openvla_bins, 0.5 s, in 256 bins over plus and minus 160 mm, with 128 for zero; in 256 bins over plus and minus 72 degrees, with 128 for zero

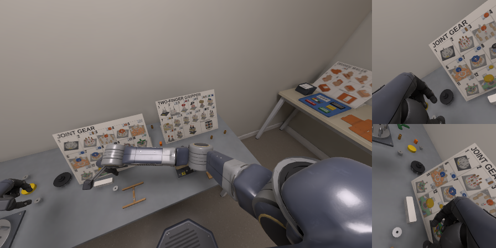R -349 227 589, 0 70 72, -91 -30 29, 15, tips 15 25 124, 15 68 125, 7 43 73, -10 40 66, -21 40 59. L -540 244 422, -9 58 81, 50 73 -47, 14, tips 15 -26 124, 15 -68 125, 7 -43 74, -10 -40 66, -22 -39 59. Base. Head -20 46. Camera 726, 0 -70 -72

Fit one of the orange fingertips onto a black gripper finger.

129 128 128 128 128 128 40 128 128 128 128 128 128 128 128 128 128 128 128 128 128 128 129 127 128 128 128 128 38 128 128 128 128 128 128 128 128 128 128 128 128 128 128 128 133 147 128 128 128
